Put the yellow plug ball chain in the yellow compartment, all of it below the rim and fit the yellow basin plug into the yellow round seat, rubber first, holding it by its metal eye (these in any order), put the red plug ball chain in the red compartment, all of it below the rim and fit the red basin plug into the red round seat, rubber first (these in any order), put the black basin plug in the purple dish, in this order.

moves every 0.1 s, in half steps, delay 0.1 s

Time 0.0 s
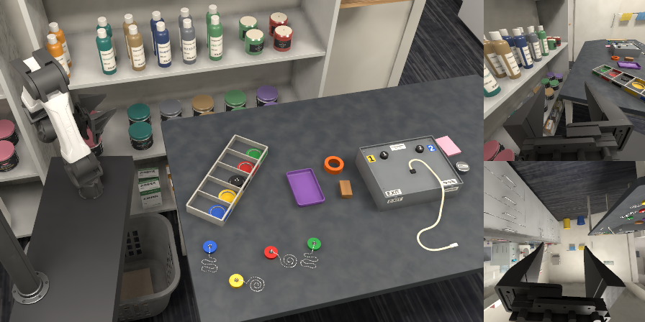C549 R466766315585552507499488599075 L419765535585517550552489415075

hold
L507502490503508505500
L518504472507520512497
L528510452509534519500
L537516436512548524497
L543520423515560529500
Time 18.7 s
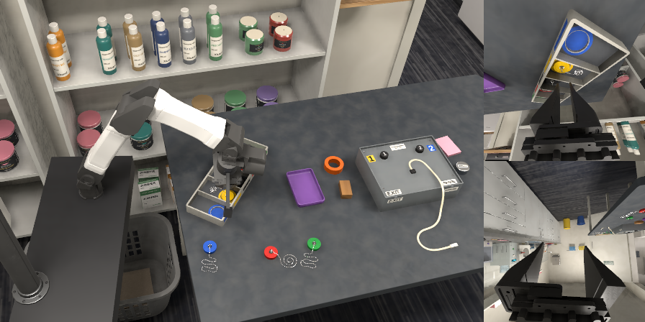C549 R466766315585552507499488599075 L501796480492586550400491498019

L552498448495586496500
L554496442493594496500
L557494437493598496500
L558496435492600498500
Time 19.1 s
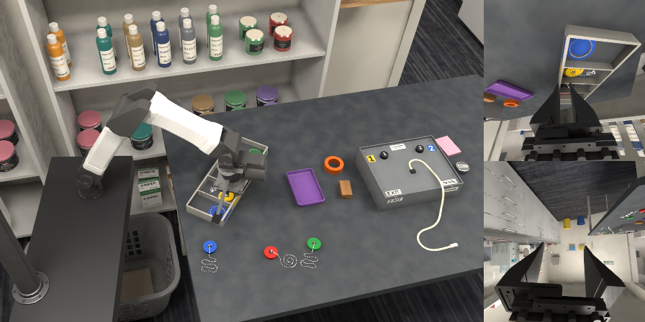C549 R466766315585552507499488599075 L506796473510587547407492535019

L556496433492602498500
L554498432492604498500
L553498432492604500500
L555498430492606498500
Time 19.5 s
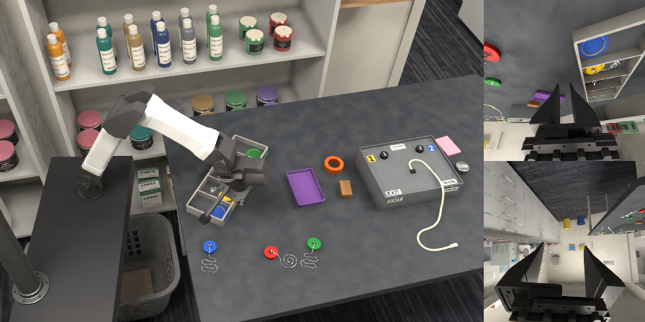C549 R466766315585552507499488599075 L512796464528589536431493572019

L556498428492606498500
L554504426493606496500
L550510427492606498500
L548516426492606498500
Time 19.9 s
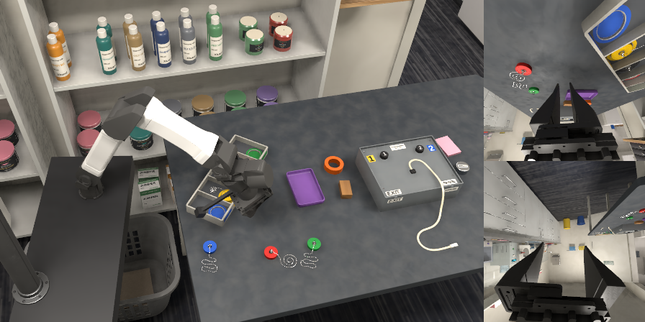C549 R466766315585552507499488599075 L519796455540590517471496595019

L543520427492604500500
L534524431493600502500
L527526435493592504500
L523526442495580505500
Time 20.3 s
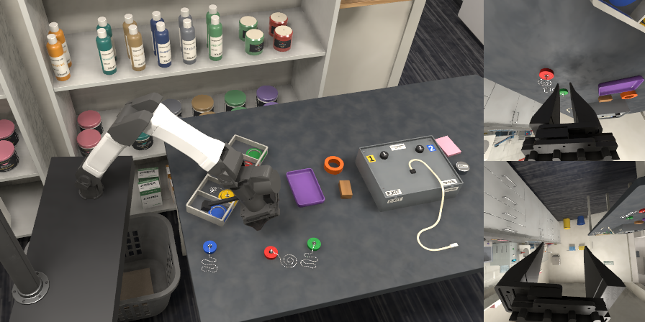C549 R466766315585552507499488599075 L525799446542591495515498599019

L520524450495566503500
L515520463495550503500
L508514473498536501500
L502510484
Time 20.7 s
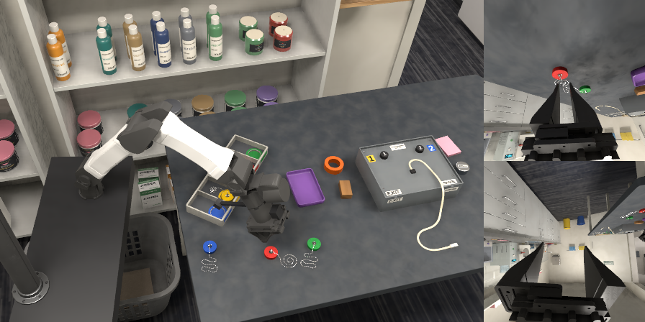C549 R466766315585552507499488599075 L529802439539590481543500590019

L499506489
hold
hold
hold
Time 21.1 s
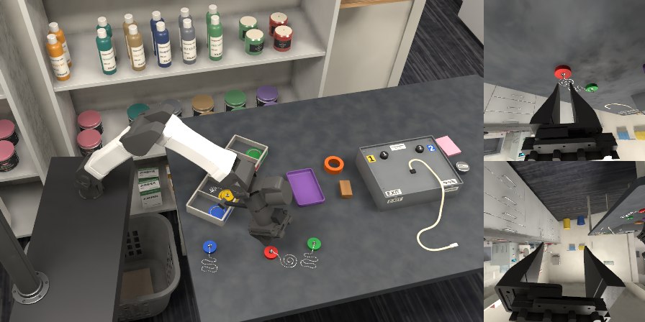C549 R466766315585552507499488599075 L530803438538590478549500587019

L497504497499504504500
hold
hold
L494504498
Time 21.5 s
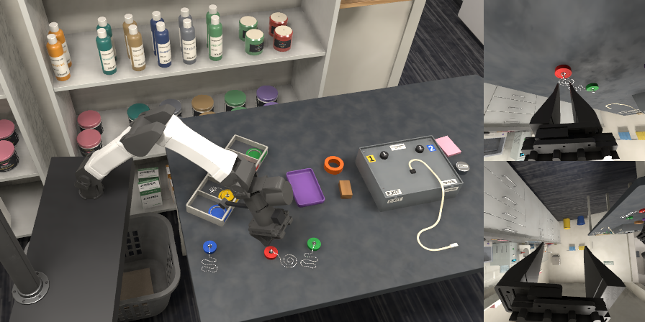C549 R466766315585552507499488599075 L530803438537590478549501587019

hold
L497504497499502502500
L502508492498500499500
L512514487496498499500
L517522484494498498500
L521528483
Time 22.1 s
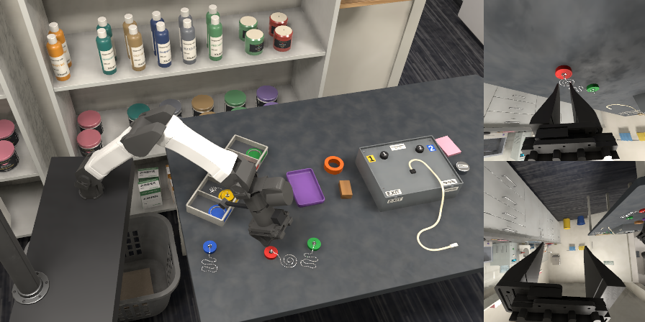C549 R466766315585552507499488599075 L530804438537590478549501587019

L519530485
L514528487
L509524490
L507516491
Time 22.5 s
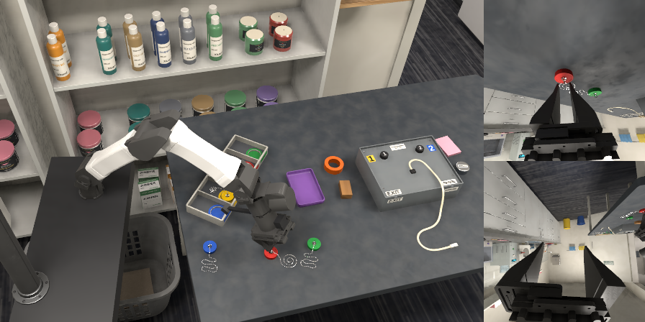C549 R466766315585552507499488599075 L532808437537590477549502587019

hold
L504508493
hold
hold
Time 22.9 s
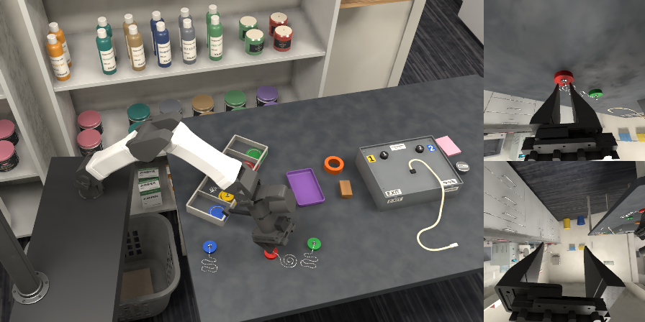C549 R466766315585552507499488599075 L533809436538590477549502587019

L502506494498500501500
hold
hold
hold
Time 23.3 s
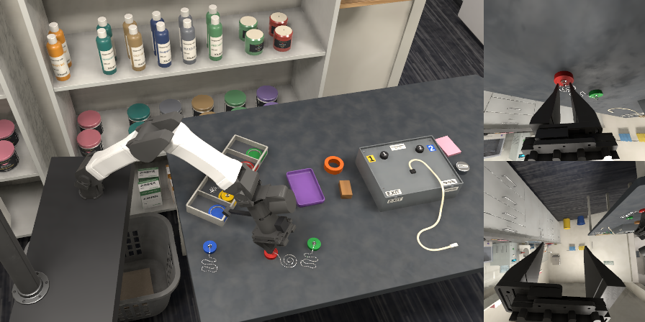C549 R466766315585552507499488599075 L533809436538590477549502587019

hold
L497502495498500501481
hold
hold
hold
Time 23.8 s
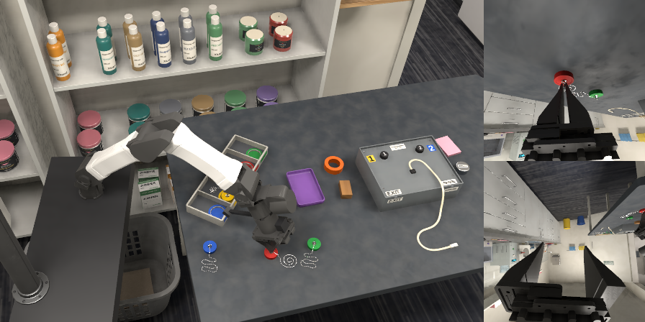C549 R466766315585552507499488599075 L533809436538590477549502587001

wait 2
L492486500
L485464502
L480426505497500497500
L479390502494498492500
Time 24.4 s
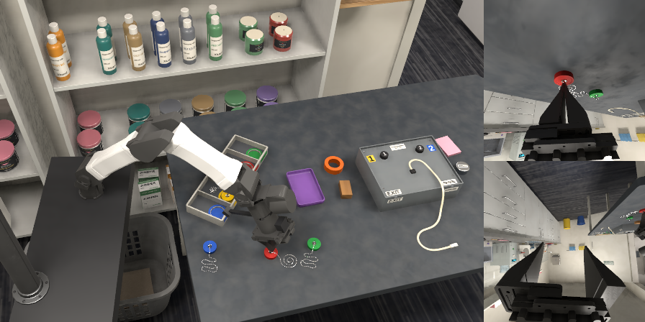C549 R466766315585552507499488599075 L532807436538590477549502587000

L477370502493498490500
L475360501491498487500
L476356504491496487500
L480354505492494485500
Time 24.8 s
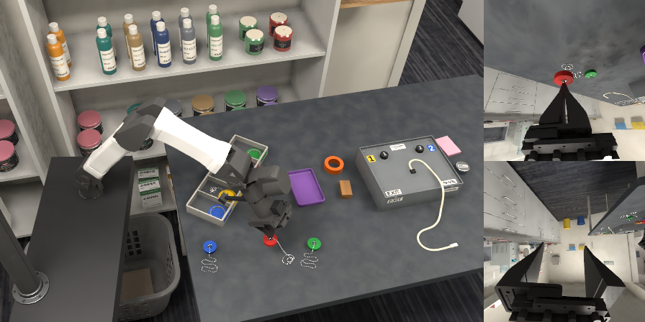C549 R466766315585552507499488599075 L531788437546585474548500587000

L486364504492486485500
L492378506494478486500
L493408509494466490500
L492436508495456496500
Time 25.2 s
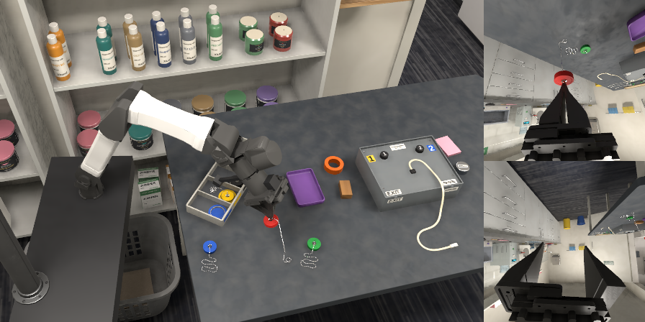C549 R466766315585552507499488599075 L530767437556579473544500590000

L487456509496448501500
L483464508495442505500
L483466510495438505500
L483462510495436505500
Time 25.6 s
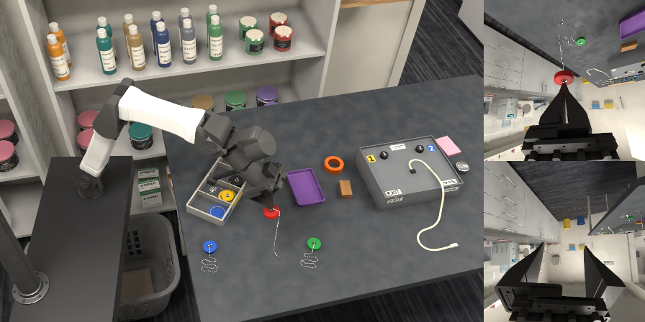C549 R466766315585552507499488599075 L529759437561577482525502597000

L484448514491436502500
L485432523490436497500
L482436541490436497500
L475450559490436499500
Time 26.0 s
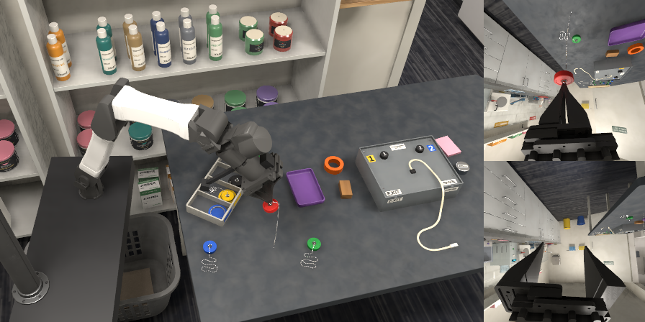C549 R466766315585552507499488599075 L529750437566575495499507600000

L465474580493436504500
L454490595495438509500
L450498613497438510500
L444500625499438512500
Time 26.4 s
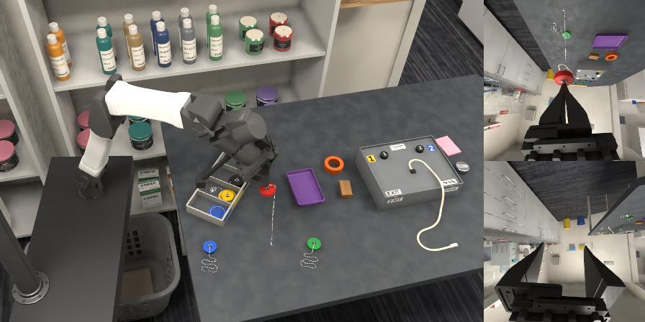C549 R466766315585552507499488599075 L526745445566575508475511596000

L441498635499438510500
L439496636499438510500
L437496636499440510500
L437498636500440508500
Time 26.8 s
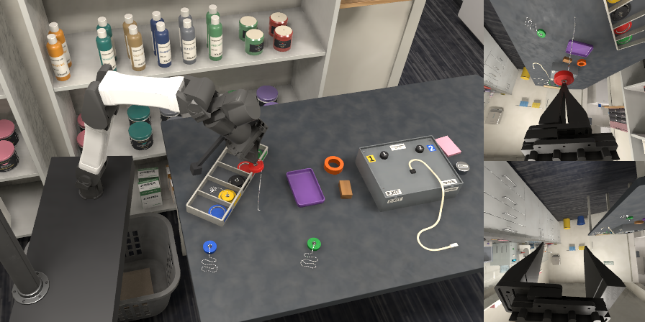C549 R466766315585552507499488599075 L518745466556579527445511583000

L437498636500440508500
L439498636500440508500
L442498633500438506500
L448500627500440506500
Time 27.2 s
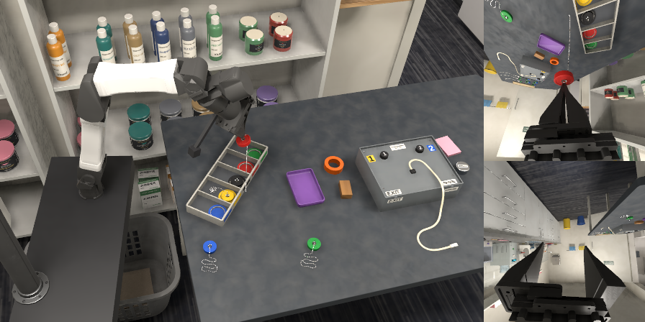C549 R466766315585552507499488599075 L510745487543580540424509564000

L453498614501444504500
L463496600501448502500
L475496582501458502500
L481500567501468502500
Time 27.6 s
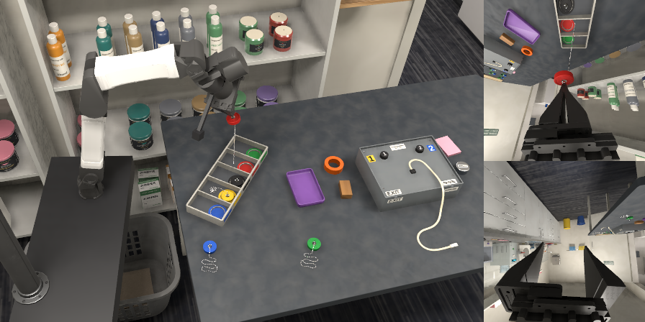C549 R466766315585552507499488599075 L504744504530581550409508541000

L488500551502480501500
L492498537502490499500
hold
L501496513
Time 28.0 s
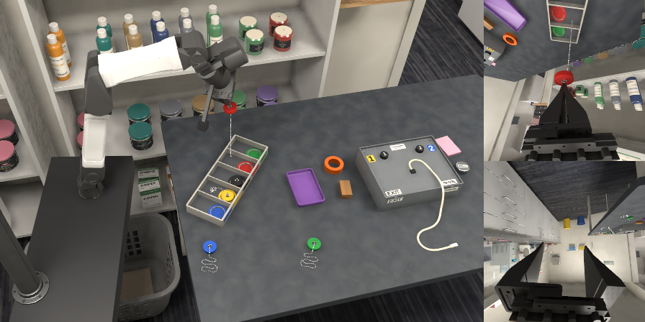C549 R466766315585552507499488599075 L502744511524581553405508531000

hold
hold
hold
hold
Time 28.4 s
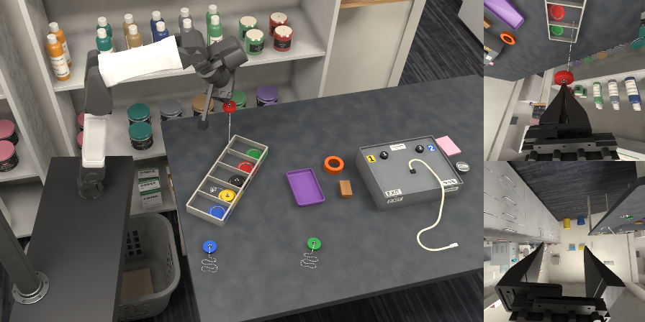C549 R466766315585552507499488599075 L502744512524581553405508531000

hold
hold
hold
hold
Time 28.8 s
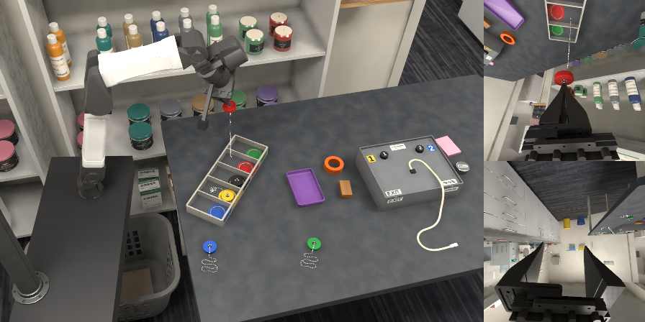C549 R466766315585552507499488599075 L502744512524581553405508531000

hold
hold
hold
hold
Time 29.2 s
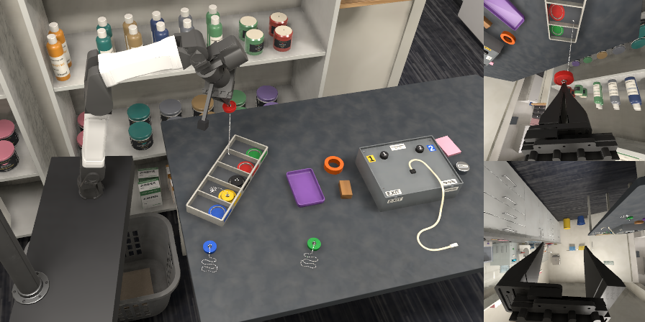C549 R466766315585552507499488599075 L502744512524581553405508531000

hold
hold
hold
L505498504
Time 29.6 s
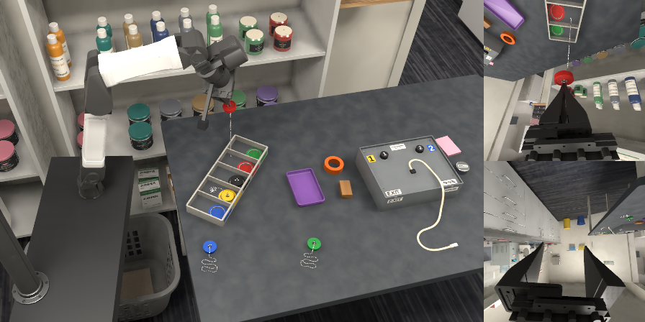C549 R466766315585552507499488599075 L502744512524581553405508531000

L509506505501494496500
L513516504501488496500
L515534504499480496500
L515554504499474498500
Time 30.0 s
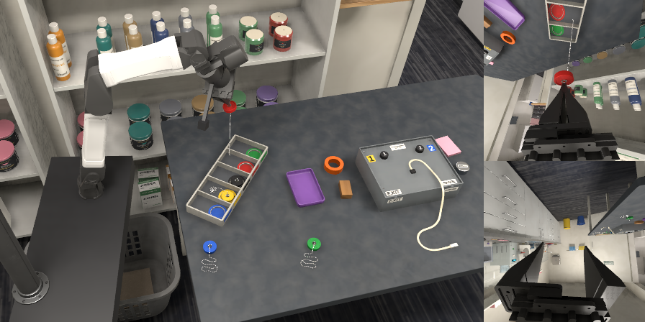C549 R466766315585552507499488599075 L502745512524581553405508530000

L515578506498468501500
L515596506497464503500
L513610506494460507500
L509618505494458507500
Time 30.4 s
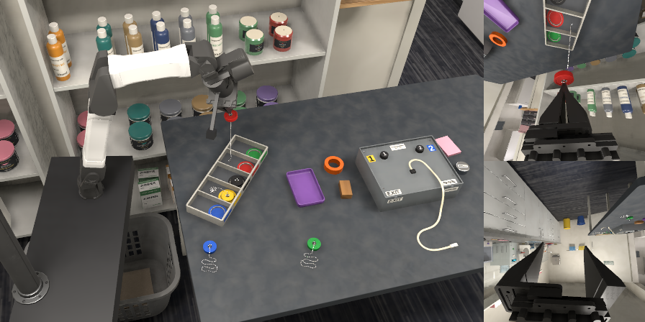C549 R466766315585552507499488599075 L503755512515583554402505519000

L511622505494458507500
L513626506494458507500
L521626508494462507500
L525624507495468505500
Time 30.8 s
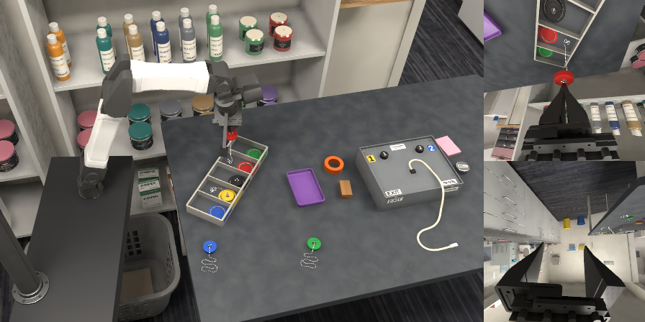C549 R466766315585552507499488599075 L503776512497586551400497499000

L529614508495476503500
L531604507496482501500
L535590502498488499500
L539574494498492499500
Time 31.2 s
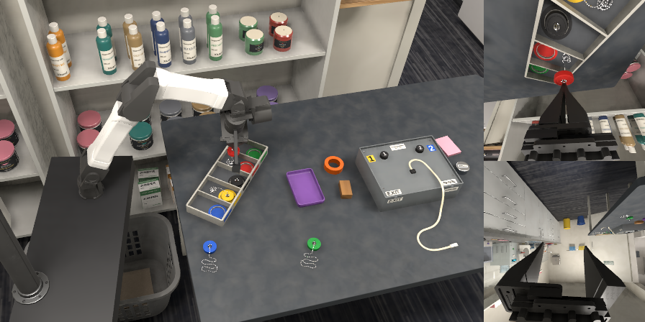C549 R466766315585552507499488599075 L506793513487587548401491488000

L541556489498496499500
L537540486498498501500
L533528486
L524518488
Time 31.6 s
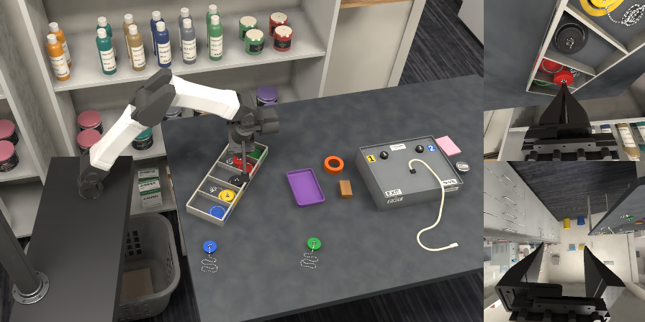C549 R466766315585552507499488599075 L512801512486587548401491487000

L511512491
hold
hold
hold
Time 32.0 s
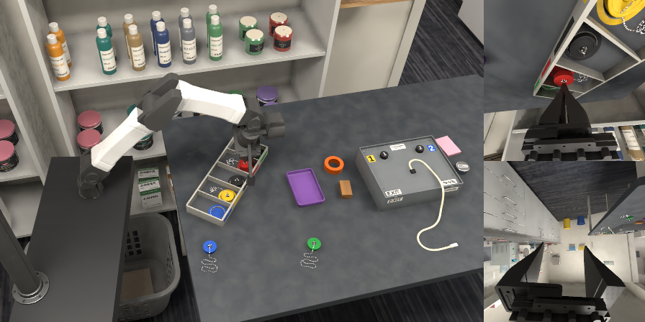C549 R466766315585552507499488599075 L514803511485587547401490487000

hold
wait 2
L504506495500498500500
L507508496
L511512497501498498500
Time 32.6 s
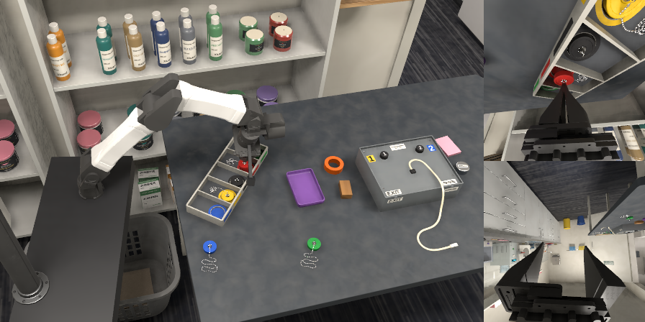C549 R466766315585552507499488599075 L514803511485587547401490487000

L511514499
L509516498
L507518498
L506518500
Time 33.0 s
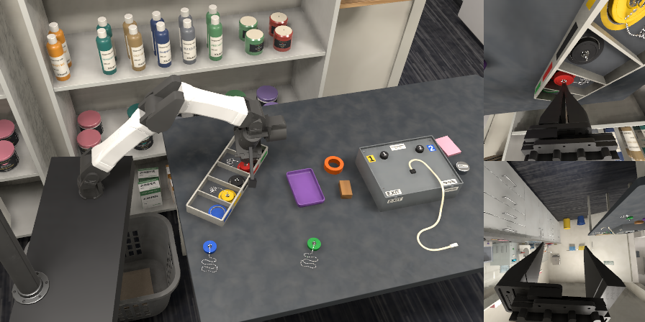C549 R466766315585552507499488599075 L515805511485587547401490487000

L504518501
L502518501
L502516501
hold
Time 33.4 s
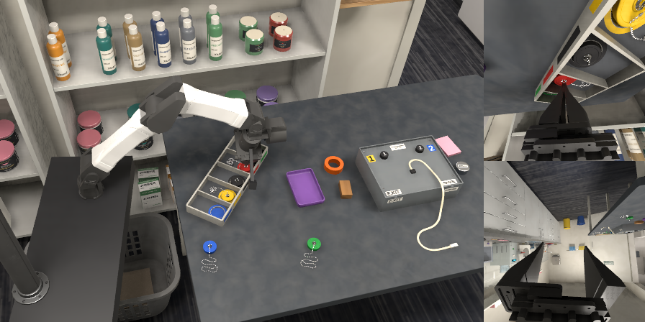C549 R466766315585552507499488599075 L515807511485587548401490487000

hold
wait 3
L502508499501500498519
hold
hold
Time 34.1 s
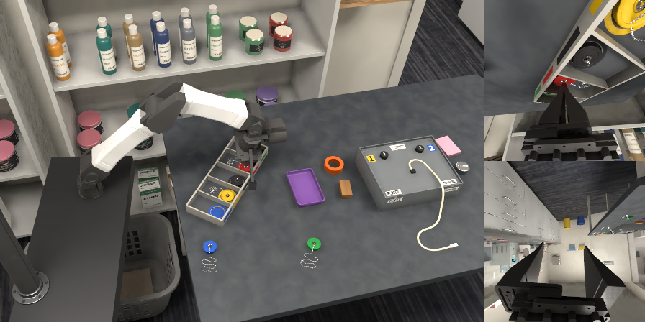C549 R466766315585552507499488599075 L515807511485587548401490487002

hold
L498494499499498502500
L486476498498500506500
L481458495498498508500
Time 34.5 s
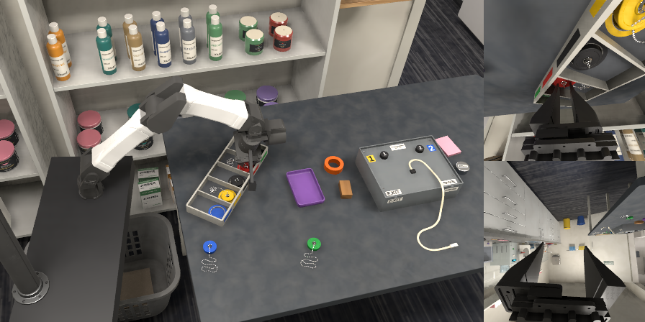C549 R466766315585552507499488599075 L515807511485587548401491487019

L481440493498498506500
L488432490499498502500
L493438490501498498500
L493454488
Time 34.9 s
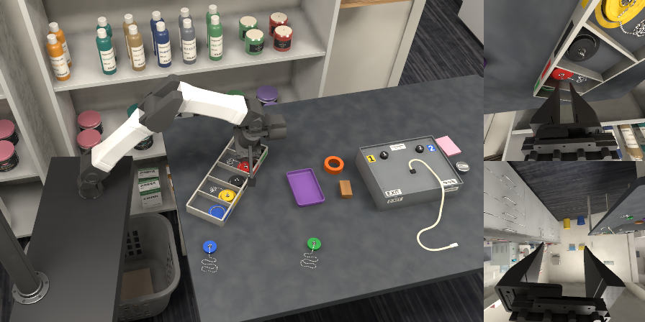C549 R466766315585552507499488599075 L515800510485587548401490487019

hold
hold
hold
hold
